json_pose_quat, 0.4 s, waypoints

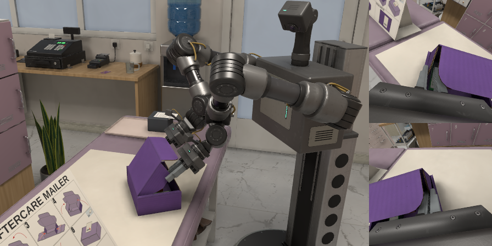R 567 -114 133, 81 -3 -59, -6 -100 -3, 2. L 569 89 132, 81 0 -59, 3 -100 3, 14. Base. Camera 852 1138 736, -29 -89 -36, -95 30 1
{"right": {"position": [0.567, -0.114, 0.133], "rotation": [0.000, -0.891, 0.034, -0.453], "gripper": 0.002}, "left": {"position": [0.569, 0.089, 0.132], "rotation": [0.009, 0.892, 0.019, 0.452], "gripper": 0.014}, "base": [0.000, 0.000, 0.000]}

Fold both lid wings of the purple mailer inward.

{"right": {"rotation": [0.000, -0.891, 0.034, -0.454], "gripper": 0.004}, "left": {"position": [0.546, 0.094, 0.153], "rotation": [0.004, 0.895, 0.032, 0.444]}}
